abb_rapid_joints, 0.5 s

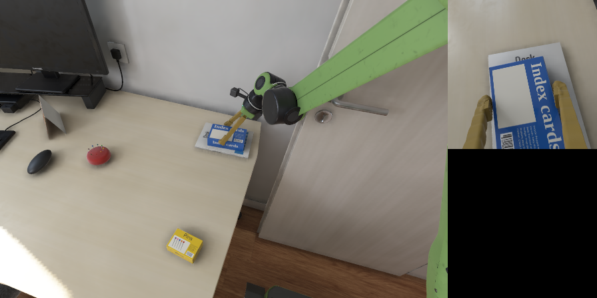R joints -33 34 141 27 76 114, 598 490 792, -4 51 -86, 100 9 0, 91. Torso joints 141. Camera -33 339 1373, 68 16 -72, 29 -96 5
MoveAbsJ [-32.7,34.3,141.4,27.2,75.6,113.8], vmax, fine, tool0;
g_MoveTo 90.6;
Set_torso [141.3];

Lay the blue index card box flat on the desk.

MoveAbsJ [-33.2,32.1,139.5,27.2,75.7,113.9], vmax, fine, tool0;
g_MoveTo 80.3;
